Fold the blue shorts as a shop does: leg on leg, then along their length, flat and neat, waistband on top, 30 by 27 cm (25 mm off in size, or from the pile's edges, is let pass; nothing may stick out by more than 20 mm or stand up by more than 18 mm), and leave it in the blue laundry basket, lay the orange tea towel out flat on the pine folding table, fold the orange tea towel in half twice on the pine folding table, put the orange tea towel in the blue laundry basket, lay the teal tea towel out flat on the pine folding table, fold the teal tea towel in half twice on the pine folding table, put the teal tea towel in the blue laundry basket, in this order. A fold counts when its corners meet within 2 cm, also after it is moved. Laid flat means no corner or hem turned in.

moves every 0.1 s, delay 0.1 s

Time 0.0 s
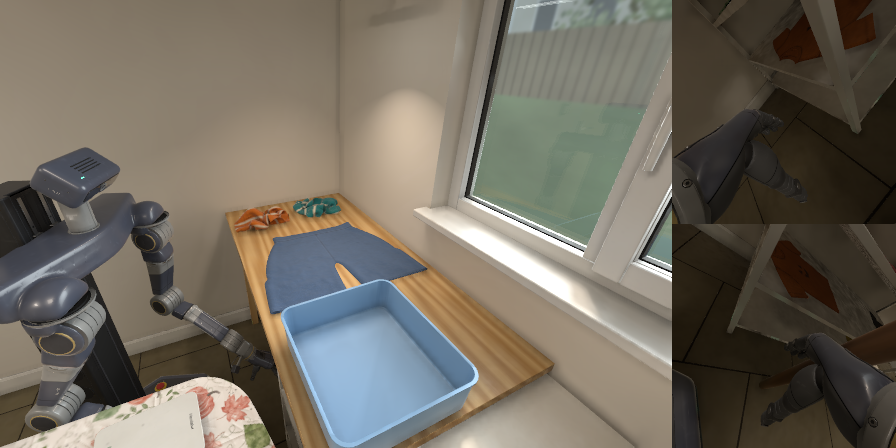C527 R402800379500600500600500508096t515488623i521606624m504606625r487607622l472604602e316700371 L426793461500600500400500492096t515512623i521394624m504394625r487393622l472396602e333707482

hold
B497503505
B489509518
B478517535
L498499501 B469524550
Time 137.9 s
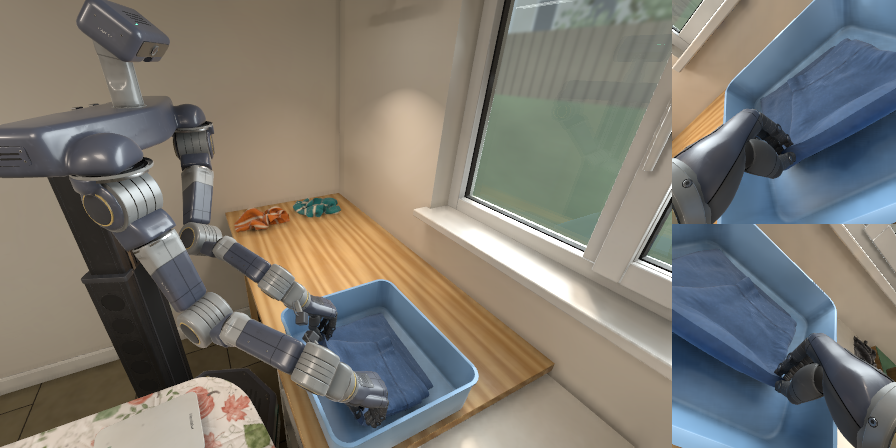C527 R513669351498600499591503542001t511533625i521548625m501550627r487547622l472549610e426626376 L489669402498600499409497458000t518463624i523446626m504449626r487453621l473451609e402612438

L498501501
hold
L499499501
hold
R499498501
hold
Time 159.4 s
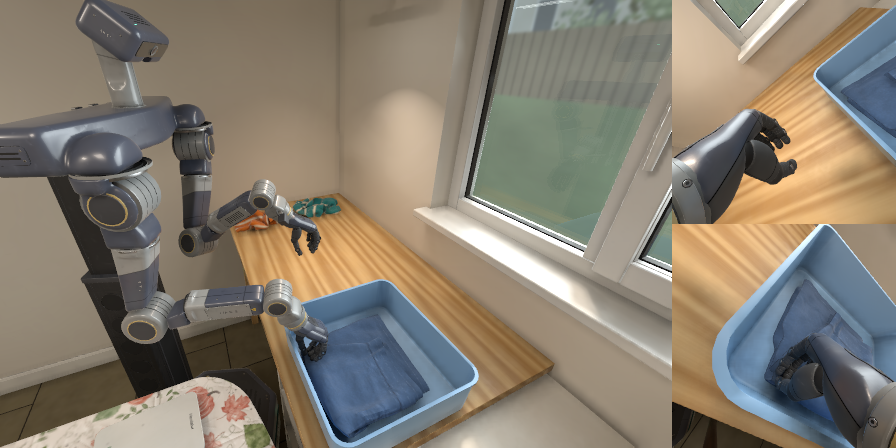C527 R479679399481598491589521540000t514539624i521554624m504553624r487551621l472553609e390632383 L475635459500600500409500459026t515473625i521433625m504433625r487433622l472430609e388628463

R501484500500500502500i500502501
R503481498
R505481495t500498501m500502501r500506500l500505500
R508484488
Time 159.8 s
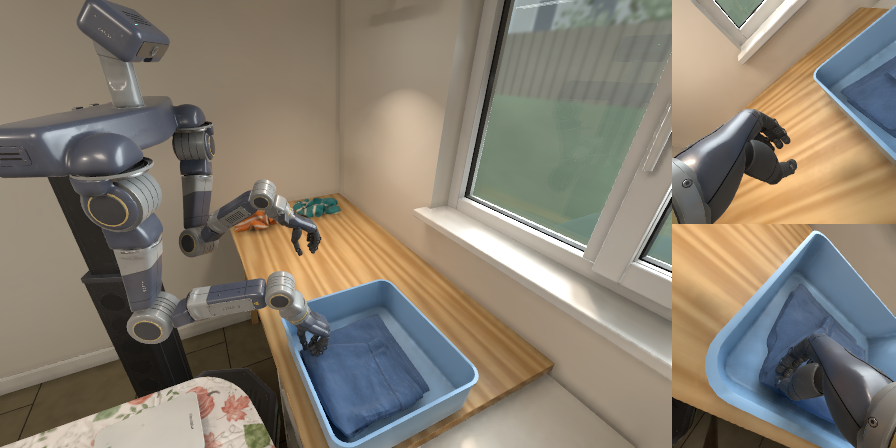C527 R480672398480597491589522540001t515539624i521556625m504555625r487552621l472554609e394632383 L475635459500600500409500459026t515473625i521433625m504433625r487433622l472430609e388628463

R511487482t500498500l500505500
R511492479
R511495478
R511497478
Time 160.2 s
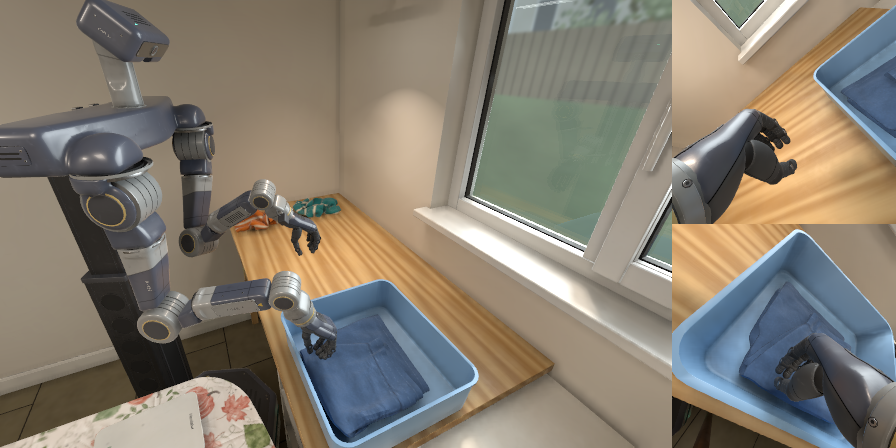C527 R485668389479597491589523540004t515538624i521556625m504556625r487557621l472559609e400632384 L475635459500600500409500459026t515473625i521433625m504433625r487433622l472430609e388628463

R510498478
R509499478
R509499480
R505499487
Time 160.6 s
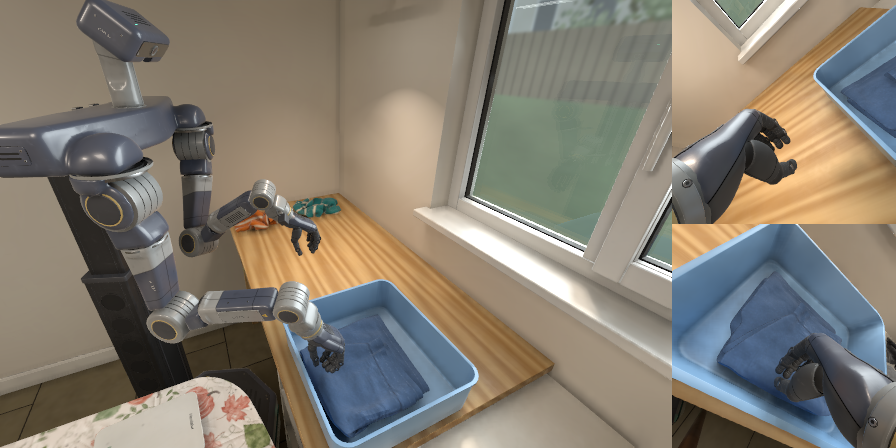C527 R490668379479597491589523541004t515537624i521556625m504556625r487557621l472559609e406632383 L475635459500600500409500459026t515473625i521433625m504433625r487433622l472430609e388628463

R501499496
hold
hold
hold
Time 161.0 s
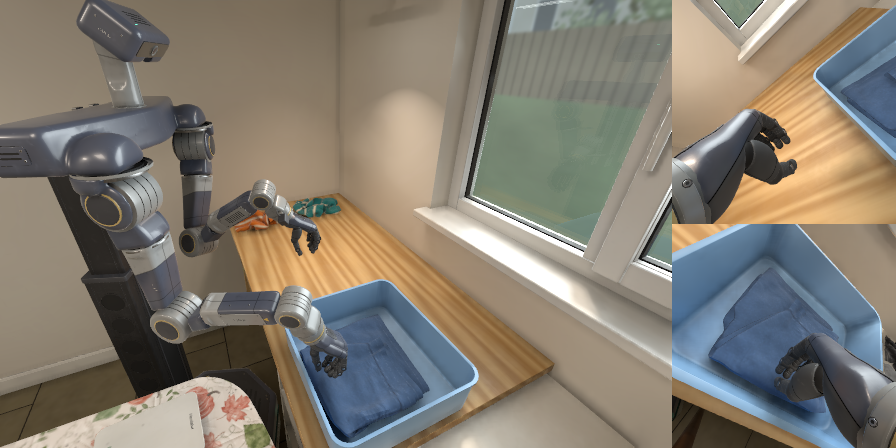C527 R490667378479597491589523540004t515537624i521556625m504556625r487557621l472559609e407632383 L475635459500600500409500459026t515473625i521433625m504433625r487433622l472430609e388628463

hold
hold
R499499501
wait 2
R504500492
R508500483
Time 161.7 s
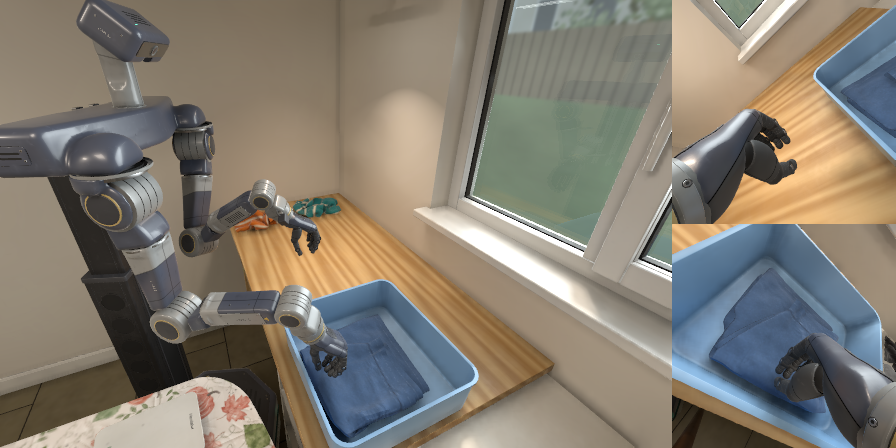C527 R491667377479597491589523541004t515537624i521556625m504556625r487557621l472559609e408632383 L475635459500600500409500459026t515473625i521433625m504433625r487433622l472430609e388628463

R509500480
R509501480
R509501479
R508502480
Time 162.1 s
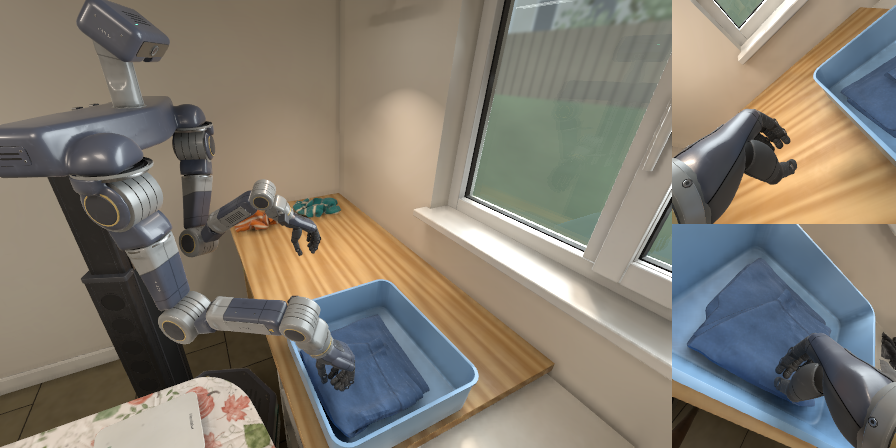C527 R496668367479597491589523540004t515537624i521556625m504556625r487557621l472559609e414631381 L475635459500600500409500459026t515473625i521433625m504433625r487433622l472430609e388628463

R507503480
R506504481
R504503489
hold
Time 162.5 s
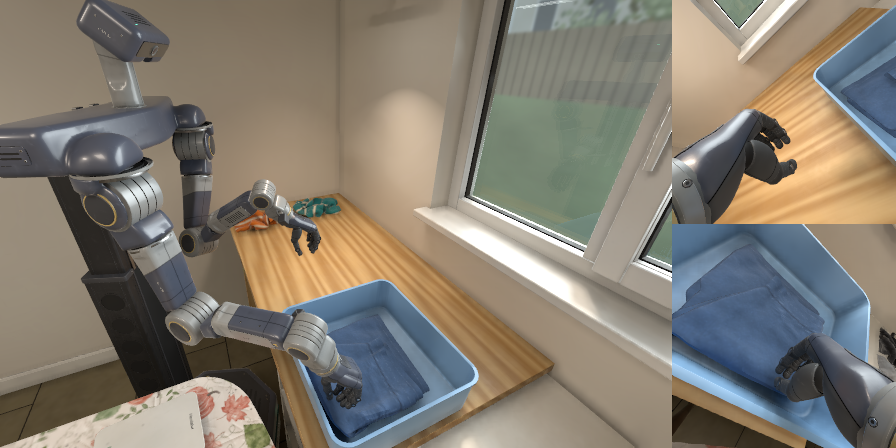C527 R498670359479597491589523540004t515537624i521556625m504556625r487557621l472559609e418629380 L475635459500600500409500459026t515473625i521433625m504433625r487433622l472430609e388628463

hold
hold
hold
R508496509501500498500t500496500i500505500m500505500r500504500l500504500
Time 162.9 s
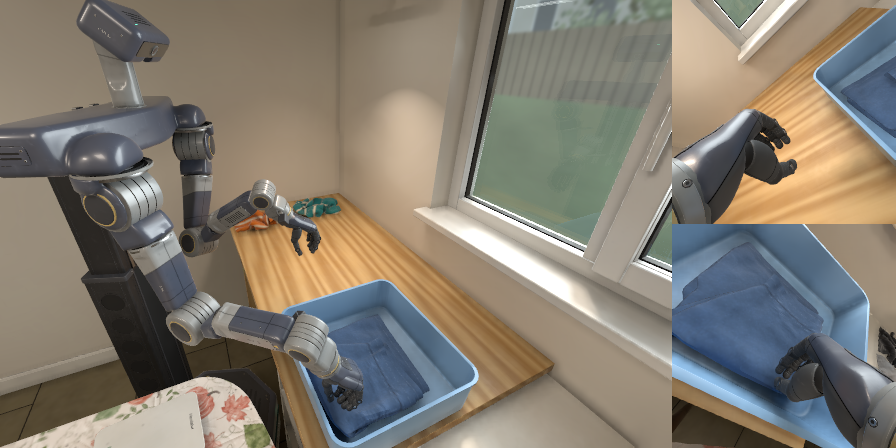C527 R498670360479597491589523540004t515537624i521556625m504556625r487557621l472559609e418630380 L475635459500600500409500459026t515473625i521433625m504433625r487433622l472430609e388628463

R517494516501500496500t500487500i500513500m500511499r500511500l500509501
R521494520502500496500t500486500i500515500m500511499l500513500
R520495520502500496500m500511500r500509500l500510500
R519496520502500496500r500506500l501507500
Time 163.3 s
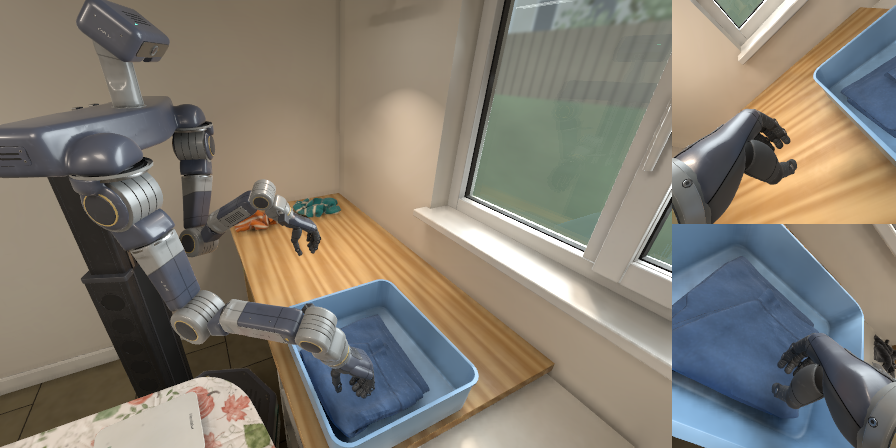C527 R507668367485599493590517541030t515524624i521570625m504568625r487568621l472571609e422628380 L475635459500600500409500459026t515473625i521433625m504433625r487433622l472430609e388628463

R519497520502500496500
R519498521501500496500
R518498522501500496500
R517498522502500496500
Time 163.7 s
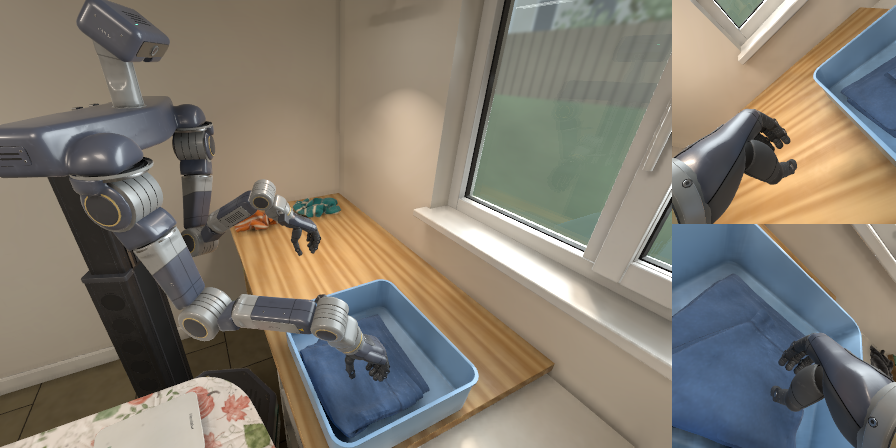C527 R517667376490599495590511541034t515523624i521572625m504571625r487572622l473574609e425627381 L475635459500600500409500459026t515473625i521433625m504433625r487433622l472430609e388628463

R516499521502500496500
R509499513
R502499505
hold
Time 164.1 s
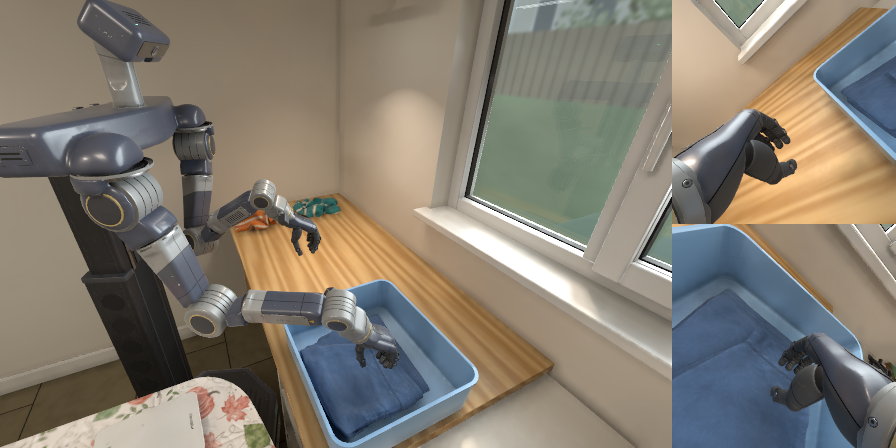C527 R522667382494600497591507542034t515523624i521572625m504571625r487572622l473574609e427626382 L475635459500600500409500459026t515473625i521433625m504433625r487433622l472430609e388628463

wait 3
R499499500
hold
hold
R505499507501500499500
R512500514501500498500
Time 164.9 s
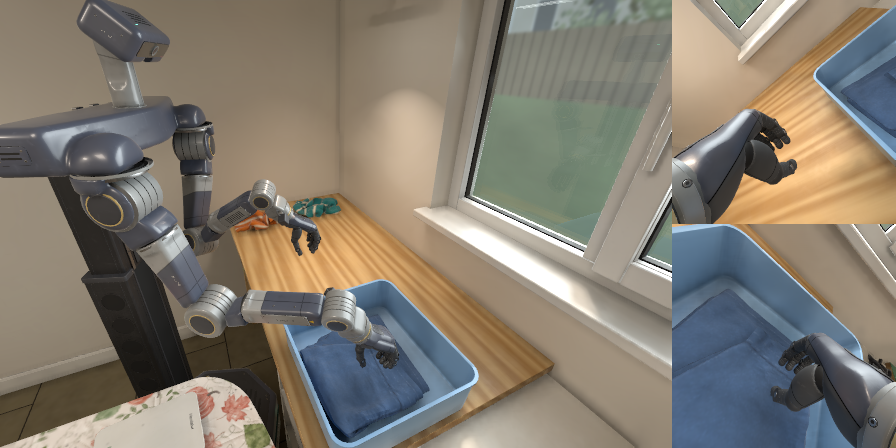C527 R522667382494600497591507541034t515523624i521572625m504571625r487572622l473574609e428626382 L475635459500600500409500459026t515473625i521433625m504433625r487433622l472430609e388628463

R515501516501500498500
R515501516501500498500
R514502515501500497500
R514503513501500497500
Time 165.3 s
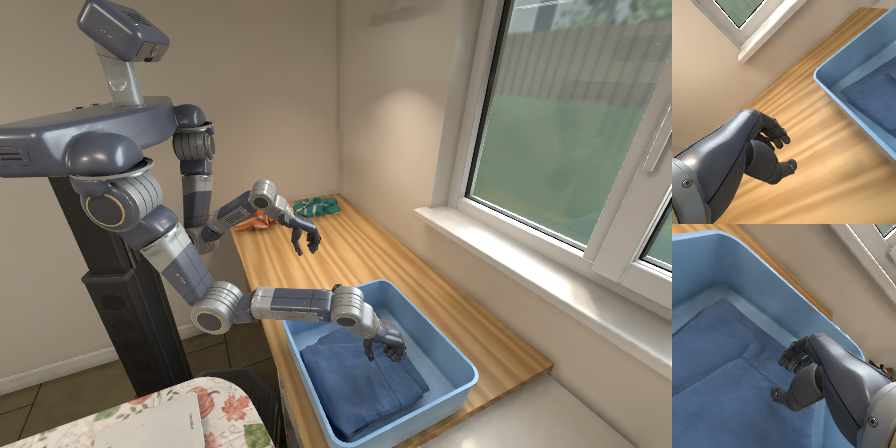C527 R529668389497600499591503542034t515523624i521572625m504571625r487572622l473574609e432624384 L475635459500600500409500459026t515473625i521433625m504433625r487433622l472430609e388628463

R514506513501500498500
R514507511500500498500
R508505507
R502501503500500499500
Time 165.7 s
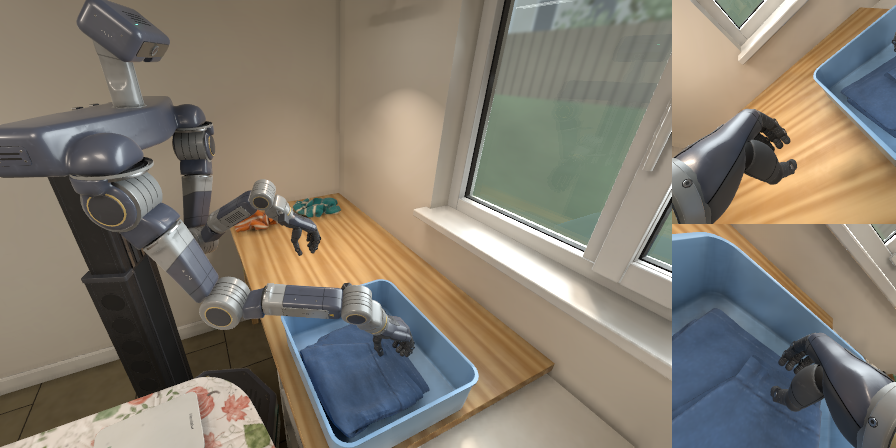C527 R536671393500600500591501542034t515523624i521572625m504571625r487572622l473574609e436622385 L475635459500600500409500459026t515473625i521433625m504433625r487433622l472430609e388628463

hold
hold
R498503499
R498508500
